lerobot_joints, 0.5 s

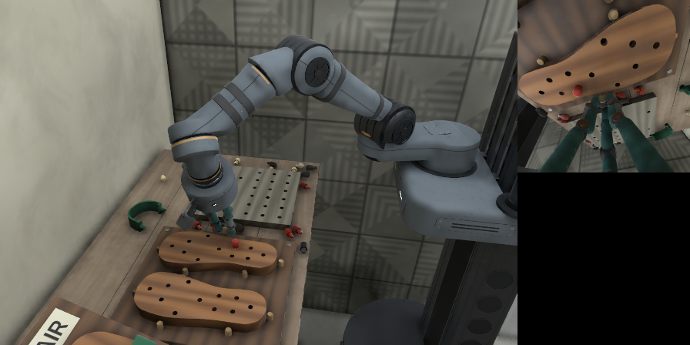R joints -14 -27 47 75 -42 91 88, 541 216 43, -5 -39 -92, 92 33 -19, 19. Torso joints 694. Camera 339 926 648, 15 -83 -54, -98 -17 0
{"j1.pos": -13.8, "j2.pos": -26.6, "j3.pos": 47.2, "j4.pos": 74.6, "j5.pos": -42.5, "j6.pos": 90.9, "j7.pos": 87.9, "grip.pos": 15, "t1.pos": 694.4}

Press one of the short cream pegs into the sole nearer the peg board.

{"j1.pos": -8.7, "j2.pos": -29.8, "j3.pos": 39.0, "j4.pos": 81.4, "j5.pos": -33.2, "j6.pos": 83.0, "j7.pos": 89.9, "grip.pos": 13, "t1.pos": 694.4}
